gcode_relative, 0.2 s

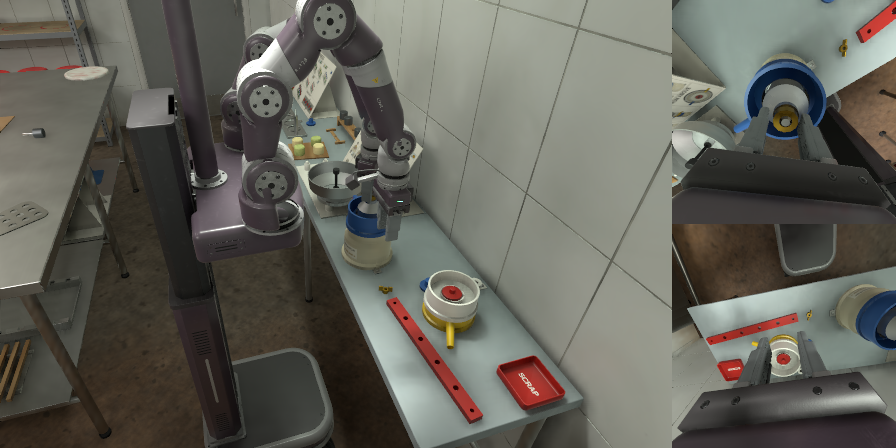R 317 -217 1098, 0 0 -100, 0 100 0, 38. L 383 51 1025, 0 0 -100, -71 -71 0, 42. Base. Camera -42 -945 1688, 25 77 -58, 95 -30 1

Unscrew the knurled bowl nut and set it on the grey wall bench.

T2 G91 G1 X0.0 Y0.2 Z-0.8 A0.0 B0.0 C-22.6 S41.9
